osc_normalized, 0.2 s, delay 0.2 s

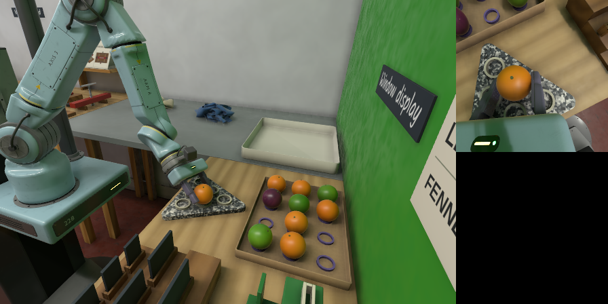R 539 38 46, 69 -31 -65, -31 -94 12, 50. Base. Camera 773 -408 426, -29 85 -45, 94 33 2

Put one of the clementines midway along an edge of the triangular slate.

[0.000, 0.000, 0.000, 0.000, 0.000, 0.000, -0.81, 0.000, 0.000, 0.000]
